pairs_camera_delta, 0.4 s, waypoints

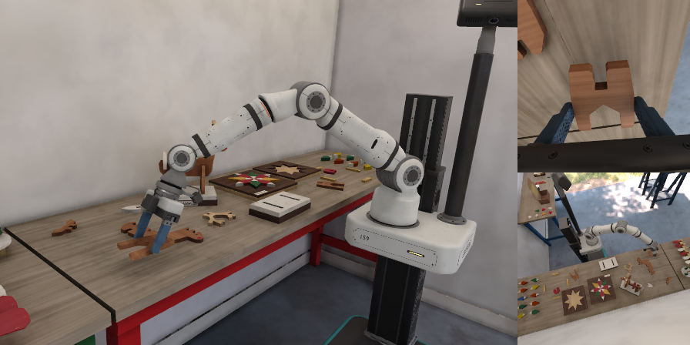R -277 172 960, -37 92 -6, 68 23 -69, 78. Base. Camera 490, 5 -96 -26

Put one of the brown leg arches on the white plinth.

position x=+92 y=-46 z=+107 rotation rx=+12.8 ry=-1.1 rz=-8.4 grip=-9 | base forward=+0 left=+0 turn_left=+0.0
